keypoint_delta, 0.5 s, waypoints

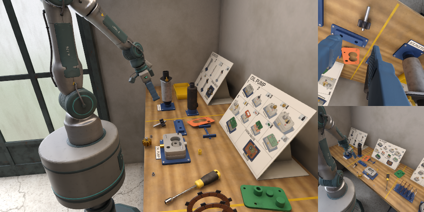R -53 388 988, 33 94 8, -21 -1 98, 52. Base. Camera 569, -3 42 91, 100 7 0

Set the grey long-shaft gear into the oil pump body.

R511627497496501498497501499 B500500500
